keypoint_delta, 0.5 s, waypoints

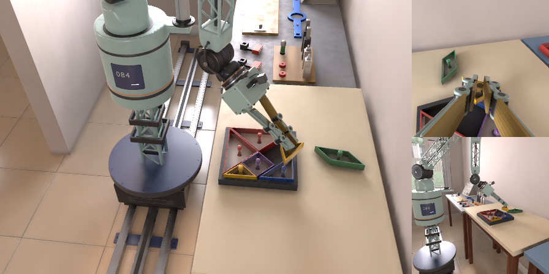R 216 885 896, 63 65 -43, -55 -1 -84, 14. Camera 1015, -3 69 72, 100 4 0

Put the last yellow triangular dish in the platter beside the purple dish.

R438506490514500582549501598
